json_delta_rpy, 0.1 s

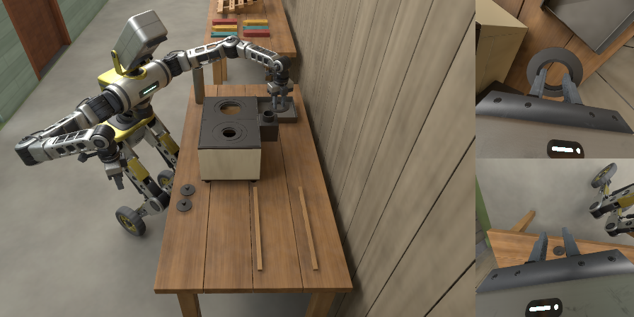R 330 -399 202, 0 1 -100, -82 57 1, 30. L 556 370 174, 1 1 -100, 56 83 1, 31. Base. Camera 1127 -849 1065, -40 61 -68, 84 55 -1

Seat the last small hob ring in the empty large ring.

{"left": {"position": {"x": -9.6, "y": -13.0, "z": 21.2}, "grip": 0.31}}
